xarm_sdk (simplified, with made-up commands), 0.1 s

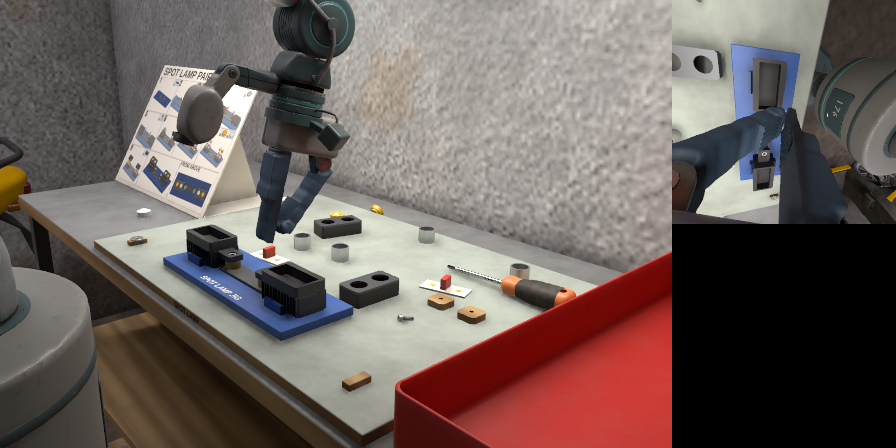R 381 -83 120, -24 6 -97, -94 24 25, 1. Base. Camera -63 -675 362, 65 70 -30, 73 -68 0
arm.set_servo_cartesian([380.7, -83.4, 119.8, 165.7, -0.2, -104.1])
arm.set_gripper_position(8)
base.move(0.0, 0.0, 0.0)

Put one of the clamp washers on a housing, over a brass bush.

arm.set_servo_cartesian([387.5, -54.9, 94.5, 164.6, 0.1, -94.6])
arm.set_gripper_position(4)
base.move(0.1, 0.2, 0.0)
